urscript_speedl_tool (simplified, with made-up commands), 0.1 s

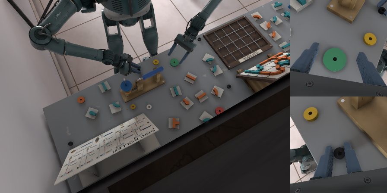R -62 963 512, 70 71 4, 5 0 -100, 21. L 149 928 566, -48 70 -52, -74 -1 68, 72. Base. Camera 981, -2 94 34, 100 2 0

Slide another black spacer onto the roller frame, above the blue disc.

right: speedl(in_tool([0.017, 0.004, -0.020, 0.00, 0.00, 0.00]), a=5)
right: rq_move(231)
left: speedl(in_tool([0.000, 0.000, 0.000, 0.00, 0.00, 0.00]), a=5)
left: rq_move(88)
set_base([0.000, 0.000, 0.00])
